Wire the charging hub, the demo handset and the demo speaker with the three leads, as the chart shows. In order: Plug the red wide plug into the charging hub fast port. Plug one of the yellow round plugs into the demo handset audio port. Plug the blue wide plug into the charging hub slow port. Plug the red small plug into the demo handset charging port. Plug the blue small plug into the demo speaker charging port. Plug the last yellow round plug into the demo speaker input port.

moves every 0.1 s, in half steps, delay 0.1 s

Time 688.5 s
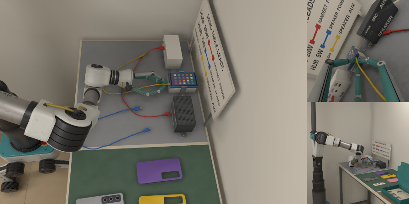C558 R531715403596525509475597498003t500486698i505503699m496502699e457652319

Rt500498500i501501500m498501500
Rt500498500i502501500m498501500
R496498501t500494500i506503500m494503500
Rt500489500i513507500m486508500
Ri513507500m486508500
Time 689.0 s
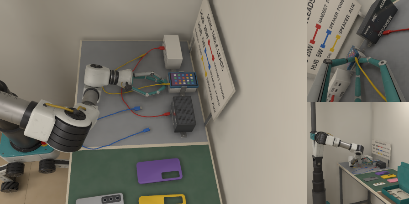C558 R531715403596525509475597498020t500478699i512507699m489507699e457652319

Rt500496500
Rt500501501
Rt500502501
R496496501
R487490500t500501500
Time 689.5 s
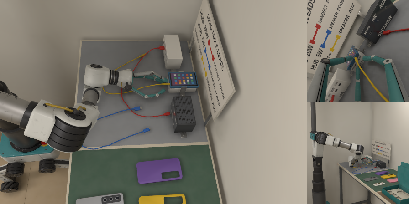C558 R531715403596525509475597498036t500475700i521512699m479512699e457652319

R477480500499500503500
R472466500498500513500e506468481
R472454500496500525500
R476442498496502536500
R475438501496500542500
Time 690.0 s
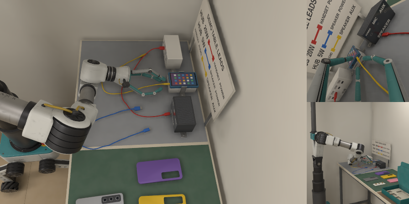C558 R527710403593535508465594497036t500476700i521512699m479512699e458646316

R468434499496500546500
R457436499496500548500
R446440498496500548500
R438446499495500544500
R444458497494498536500
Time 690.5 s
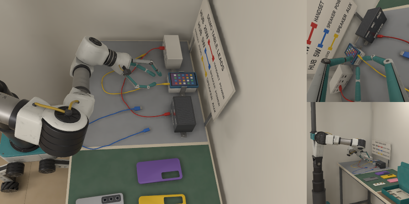C558 R520701402580559507441581496036t500476700i521512699m479512699e459635310

R455468499495498527500
R470480500498500518500
hold
hold
hold
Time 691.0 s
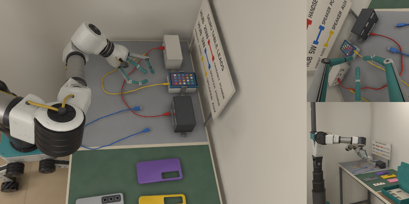C558 R512697402570571506430571494036t500476700i521512699m479512699e459627308

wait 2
R491502488499498498500e495496485
R481506471499496498500
R466514442501494496500
R453518417501492496500
R441526398500492494500
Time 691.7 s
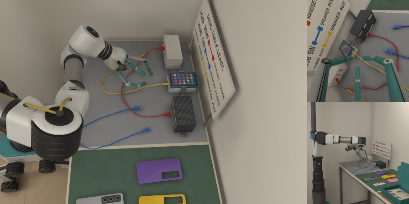C558 R509699397571570508431572493036t500476700i521512699m479512699e456627301

R435526387500490494500
R433528386502490493500
R438526393502490493500
R446522411
R460516436501494496500
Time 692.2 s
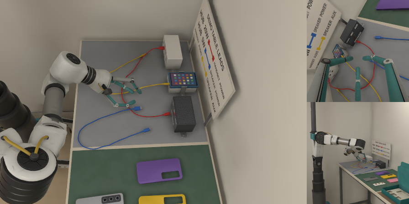C558 R499704378573567512434574489036t500476700i521512699m479512699e445631282

R476508462
hold
R494500494
hold
hold
